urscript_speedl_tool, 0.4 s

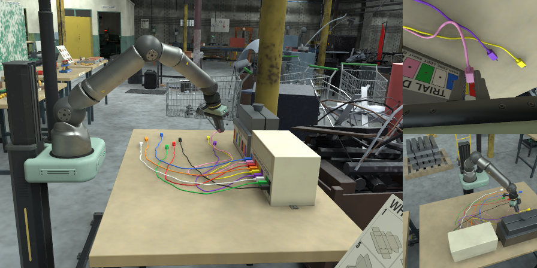R 104 432 1662, 28 92 28, -70 0 71, 14. Base. Camera 533, 1 27 96, 100 -3 0

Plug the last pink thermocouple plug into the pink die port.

speedl(in_tool([0.086, -0.115, -0.034, 0.41, 0.00, 0.95]), a=5)
rq_move(255)
set_base([0.000, 0.000, 0.000])
